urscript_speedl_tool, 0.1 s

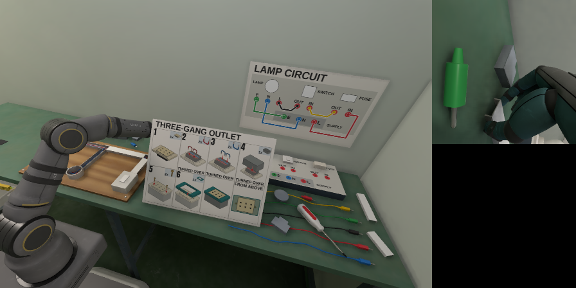R -64 589 730, 56 79 -25, 42 0 91, 14, tips 12 21 104, 13 59 105, 5 36 63. Base. Camera 600, 5 58 81, 100 -8 0

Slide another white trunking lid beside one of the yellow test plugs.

speedl(in_tool([-0.006, 0.002, -0.091, 0.00, 0.00, 0.00]), a=5)
rq_move(211)
set_thumb([0.000, 0.000, 0.000])
set_index([0.000, 0.000, 0.000])
set_middle([0.000, 0.000, 0.000])
set_base([0.000, 0.000, 0.00])
